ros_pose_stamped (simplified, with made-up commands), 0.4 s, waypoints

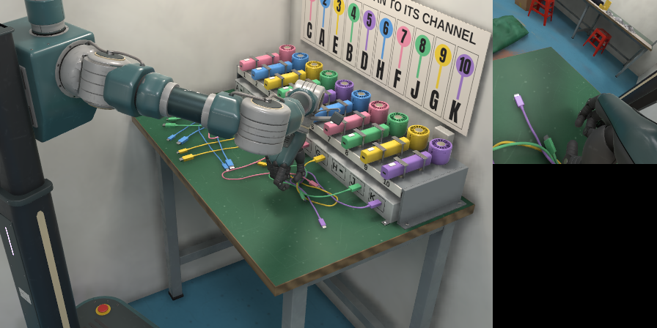R 375 -427 43, 3 -14 -99, -100 5 -3, 11, tips 17 28 107, 18 66 108, 6 44 74, -10 40 66, -21 40 59. Base. Camera -606 -1108 892, 64 54 -55, 64 -76 0
pose: {position: {x: 0.3750, y: -0.4265, z: 0.0434}, orientation: {x: 0.686, y: -0.724, z: 0.059, w: 0.038}}
gripper: {position: 0.0113}
thumb: {thumb_x: 0.0172, thumb_y: 0.0282, thumb_z: 0.1066}
index: {index_x: 0.0177, index_y: 0.0655, index_z: 0.1079}
middle: {middle_x: 0.0058, middle_y: 0.0436, middle_z: 0.0740}
ring: {ring_x: -0.0096, ring_y: 0.0404, ring_z: 0.0661}
little: {little_x: -0.0209, little_y: 0.0396, little_z: 0.0592}
base: {forward: 0.0000, left: 0.0000, turn_left: 0.000}

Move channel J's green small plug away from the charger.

pose: {position: {x: 0.3611, y: -0.4574, z: 0.0348}, orientation: {x: 0.478, y: -0.877, z: 0.041, w: 0.030}}
gripper: {position: 0.0117}
thumb: {thumb_x: 0.0170, thumb_y: 0.0283, thumb_z: 0.1061}
index: {index_x: 0.0176, index_y: 0.0651, index_z: 0.1078}
middle: {middle_x: 0.0057, middle_y: 0.0437, middle_z: 0.0736}
little: {little_x: -0.0207, little_y: 0.0396, little_z: 0.0593}
base: {forward: 0.0002, left: 0.0000, turn_left: 0.000}
